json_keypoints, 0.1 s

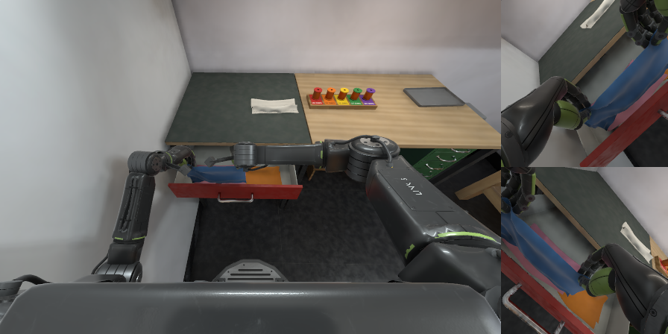R 505 52 849, 2 0 -100, 98 22 2, 0, tips 15 43 122, 21 57 125, 4 56 125, -13 52 122, -28 55 109. L 504 241 848, 12 -3 -99, -95 27 -13, 0, tips 16 -42 122, 20 -57 124, 4 -56 125, -12 -53 122, -27 -55 109. Base. Head 0 54. Camera 96 1 1416, 58 0 -81, 0 -100 0
{"right": {"points": [503.0, 51.5, 968.5, 495.6, 49.6, 848.4, 515.1, 54.0, 848.8], "thumb": [15.1, 43.3, 122.1], "index": [21.3, 56.5, 124.8], "middle": [4.0, 55.8, 124.6], "ring": [-12.6, 52.5, 122.0], "little": [-27.7, 54.6, 109.5]}, "left": {"points": [489.3, 244.6, 967.4, 494.3, 243.5, 847.0, 513.4, 238.1, 849.6], "thumb": [15.7, -42.4, 122.3], "index": [20.5, -57.2, 124.3], "middle": [3.8, -56.1, 124.6], "ring": [-12.3, -53.5, 121.9], "little": [-27.1, -55.1, 109.1]}, "base": [0.0, 0.0, 0.000], "head": [0.001, 0.949]}

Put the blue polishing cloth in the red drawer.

{"right": {"points": [496.2, 51.4, 957.4, 487.9, 49.4, 837.3, 507.6, 53.8, 837.5], "thumb": [16.1, 50.7, 119.2], "index": [20.6, 49.9, 122.3], "middle": [4.7, 53.8, 123.5], "ring": [-12.6, 53.2, 121.9]}, "left": {"points": [483.7, 244.7, 958.1, 485.3, 244.6, 837.7, 504.5, 239.2, 839.6], "thumb": [16.0, -50.4, 119.2], "index": [20.1, -51.2, 122.3], "middle": [3.9, -55.0, 123.7], "ring": [-12.3, -54.2, 121.9]}, "base": [-0.1, 0.0, 0.000]}
